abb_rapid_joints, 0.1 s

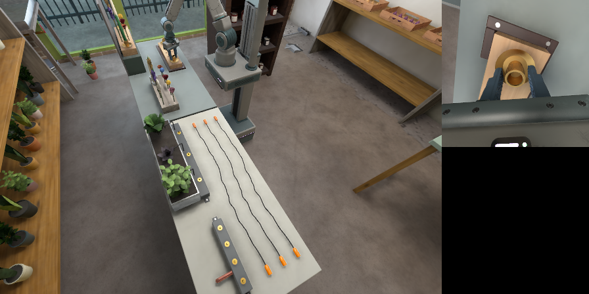R joints 70 29 42 127 -34 36 -115, 382 -221 78, -1 0 -100, 93 37 0, 38. Torso joints 550. Base. Camera 712 1116 873, -28 -48 -83, -88 47 4
MoveAbsJ [69.8,29.2,41.9,126.8,-34.0,35.8,-114.7], vmax, fine, tool0;
g_MoveTo 37.7;
Set_torso [550.0];
Set_base [0.0,0.0,0.0];

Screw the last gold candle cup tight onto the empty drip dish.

MoveAbsJ [73.2,30.9,46.2,126.8,-38.1,37.3,-130.1], vmax, fine, tool0;
